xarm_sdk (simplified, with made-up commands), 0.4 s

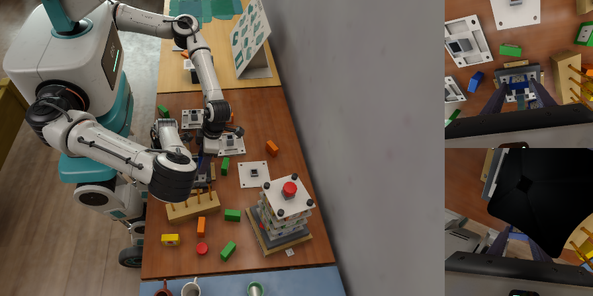R 212 -165 39, -23 -8 -97, 34 -94 0, 51. L 362 -120 73, -25 0 -97, -1 -100 0, 65. Base. Camera 391 -721 931, 5 61 -79, 100 -9 -1
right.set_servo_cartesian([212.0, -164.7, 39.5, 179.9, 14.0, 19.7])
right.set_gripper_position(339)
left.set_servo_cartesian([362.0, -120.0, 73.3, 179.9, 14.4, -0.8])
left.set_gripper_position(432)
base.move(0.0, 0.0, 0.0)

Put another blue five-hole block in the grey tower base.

right.set_servo_cartesian([213.5, -166.7, 80.2, 179.3, 12.9, 12.1])
right.set_gripper_position(306)
left.set_servo_cartesian([365.8, -68.9, 119.6, 176.6, 11.7, -16.4])
